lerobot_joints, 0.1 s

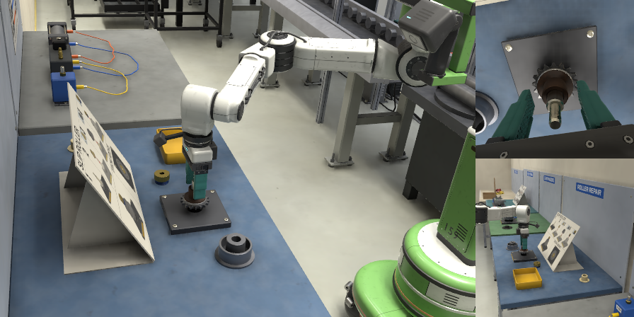R joints 32 88 -96 85 89 -84 -125, 939 41 84, 0 0 -100, -1 -100 0, 60. Torso joints 411. Base. Camera 1286 1124 816, -33 -80 -49, -94 34 8
{"j1.pos": 31.7, "j2.pos": 88.2, "j3.pos": -96.2, "j4.pos": 85.4, "j5.pos": 89.0, "j6.pos": -83.7, "j7.pos": -125.3, "grip.pos": 64, "t1.pos": 410.7, "forward.pos": 0.0, "left.pos": 0.0, "turn_left.pos": 0.0}

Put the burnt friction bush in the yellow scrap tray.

{"j1.pos": 31.6, "j2.pos": 87.3, "j3.pos": -97.0, "j4.pos": 85.5, "j5.pos": 87.6, "j6.pos": -82.9, "j7.pos": -125.0, "grip.pos": 21, "t1.pos": 411.1, "forward.pos": 0.0, "left.pos": 0.0, "turn_left.pos": 0.0}
